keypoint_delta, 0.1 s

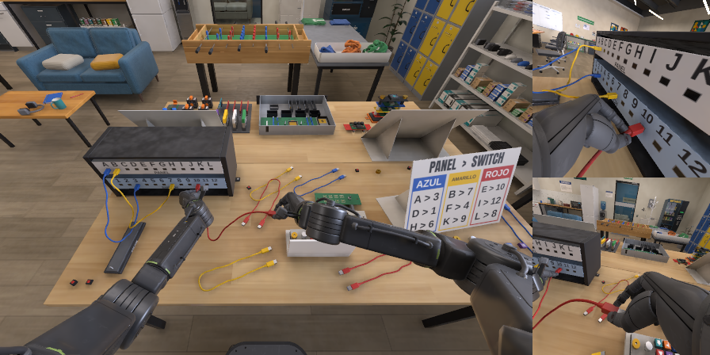R 32 508 323, -52 85 9, 18 0 98, 3, tips 16 27 104, 17 48 106, 5 38 53, -8 36 47, -18 35 42. L -278 656 515, 13 57 81, 99 0 -17, 0, tips 11 -31 104, 14 -46 105, 6 -37 55, -8 -33 50, -18 -34 45. Base. Head 0 48. Camera 742, 0 74 67, 100 0 0

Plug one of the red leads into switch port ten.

R500501502501499503499499494t502518494i500483493m500500500r500500500l501499501 L503500514501501501501501501t503487496i502510496m500500498r500500499l500499498 B500500500
